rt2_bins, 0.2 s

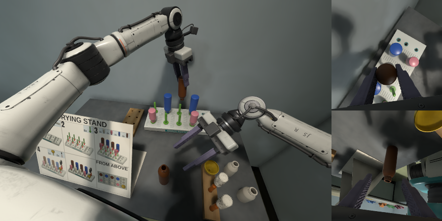R 342 38 160, -48 59 -65, -76 -65 -4, 72. L 662 126 258, 19 -22 -96, -61 -79 6, 43. Base. Head 20 44. Camera 147 28 560, 67 25 -70, 34 -94 0

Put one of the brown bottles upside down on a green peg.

0 120 133 117 114 125 133 112 130 127 115 136 125 126 189 128 128 128 128 128
